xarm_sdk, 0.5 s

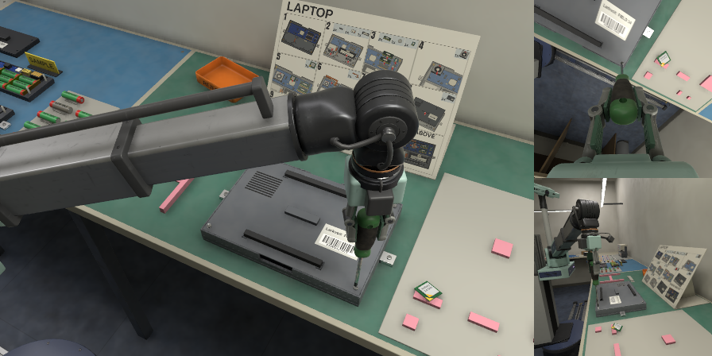R 390 -739 207, 0 0 -100, 49 -87 0, 31. Base. Camera -59 -847 820, 58 35 -74, 46 -88 -6
arm.set_servo_cartesian([389.5, -739.5, 207.4, -179.9, 0.2, 29.6])
arm.set_gripper_position(274)
base.move(0.0, 0.0, 0.0)

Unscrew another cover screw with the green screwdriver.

arm.set_servo_cartesian([386.5, -737.8, 201.7, -180.2, -0.1, -24.1])
arm.set_gripper_position(192)
base.move(0.0, -0.2, 0.0)
